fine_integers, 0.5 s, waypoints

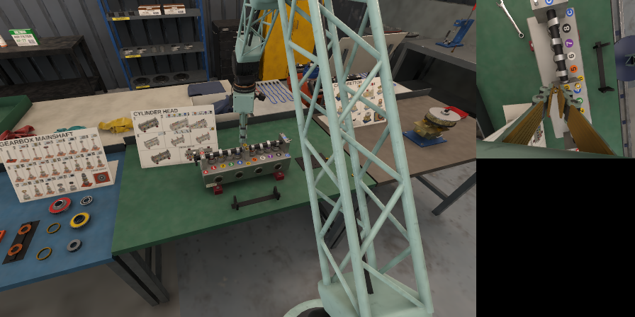R 819 -55 1013, 0 0 -100, -94 34 0, 12. Base. Head -16 43. Camera 60 187 1621, 70 -20 -68, -27 -96 0
81910,-5511,101316,-18075,25695,19,1163,0,0,0,-2786,7526

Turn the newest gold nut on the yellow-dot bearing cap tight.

81910,-5511,101316,-6566,30716,17,0,-1,8,0,-2789,7525
